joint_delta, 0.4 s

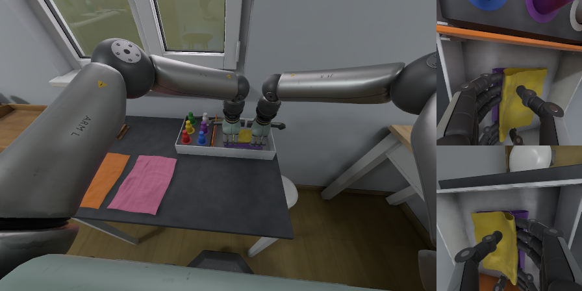R joints 109 19 -124 85 -59 8 -25, 653 -128 49, 24 0 -97, -97 -2 -24, 24, tips 0 -21 145, 23 20 146, 0 20 146, -23 20 146. L joints 108 -1 -124 73 -58 14 -12, 652 -7 51, 24 0 -97, 97 2 24, 24, tips 0 22 145, 23 -20 147, 0 -20 146, -23 -20 147. Torso joints 603. Base. Head 5 48. Camera 135 6 568, 66 6 -75, 9 -100 0

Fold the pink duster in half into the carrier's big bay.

R523510511522480511507503t500498500i500502500m500501500r500502500 L523512514525484508504503t500502500i500500500m500499500r500498500 B500500500
